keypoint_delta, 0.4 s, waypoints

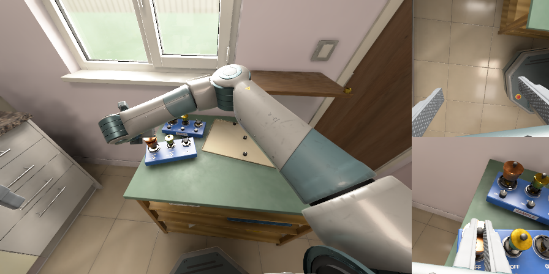R -265 432 476, -7 70 71, 100 0 10, 11. L -503 325 113, 0 100 0, 99 0 17, 128. Base. Head -10 43. Camera 1350, 0 69 73, 100 0 0

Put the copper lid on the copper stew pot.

R501510502512499501490499498 L500500500500500500500500500 B500500500
